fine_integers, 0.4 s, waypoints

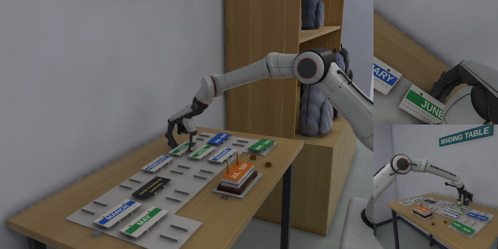R 834 -155 22, 0 1 -100, 100 -4 0, 54, tips 21 28 177, 34 103 178, 9 103 178, -14 57 90, -30 56 81. Base. Camera 137 1026 542, 47 -83 -30, -88 -48 -5
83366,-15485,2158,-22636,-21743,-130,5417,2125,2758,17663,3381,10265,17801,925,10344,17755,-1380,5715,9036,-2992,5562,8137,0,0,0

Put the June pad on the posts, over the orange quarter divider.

82634,-14998,5835,-22535,-21836,-120,3911,2219,3538,17585,3352,9826,17738,922,10040,17654,-1374,5818,8428,-2978,5738,7637,2,9,1
